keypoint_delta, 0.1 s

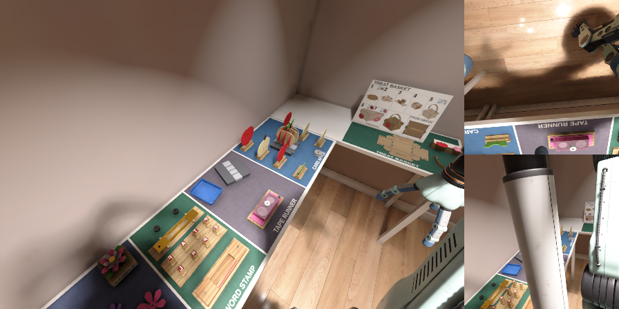R 515 479 273, 0 100 0, -96 0 -28, 142, tips 0 -82 147, 71 41 147, -71 41 147. Base. Camera 751, 0 68 74, 100 0 0

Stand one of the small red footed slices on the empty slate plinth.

R500500500 B505489508
